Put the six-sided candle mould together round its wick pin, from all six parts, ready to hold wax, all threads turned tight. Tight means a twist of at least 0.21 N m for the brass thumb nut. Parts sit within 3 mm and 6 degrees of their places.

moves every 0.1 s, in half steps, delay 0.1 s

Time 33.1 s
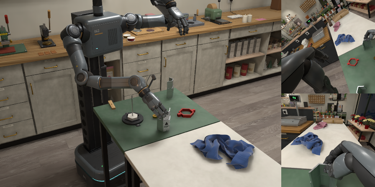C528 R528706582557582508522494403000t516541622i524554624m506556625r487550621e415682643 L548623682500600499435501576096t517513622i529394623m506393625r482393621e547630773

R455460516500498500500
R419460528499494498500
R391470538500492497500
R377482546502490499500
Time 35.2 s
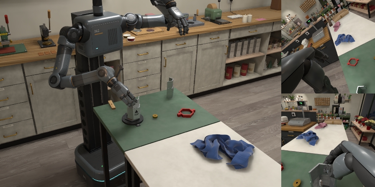C528 R487698600558581513532493405000t516541623i524554624m506556625r487550621e373691652 L548623682500600499435501576096t517513622i529394623m506393625r482393621e547629773

R496504505
R495506506501500502500
R496506508
R496506508501500502500
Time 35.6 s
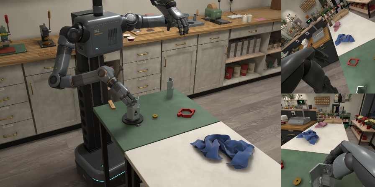C528 R487699601557581514532494405000t516541623i524554624m506556625r487550621e373691652 L548623682500600499435501576096t517513622i529394623m506393625r482393621e547629773

R496506508
R494504509
R496502508t508534480m500486492
R496504505
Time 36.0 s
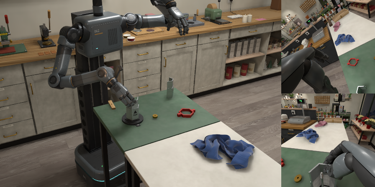C528 R486700603556581514532494405000t516541623i524554624m506556625r487550621e372691654 L548623682500600499435501576096t517513622i529394623m506393625r482393621e547629773

R498506504
R500510503
R498510501
R498508501499500498500
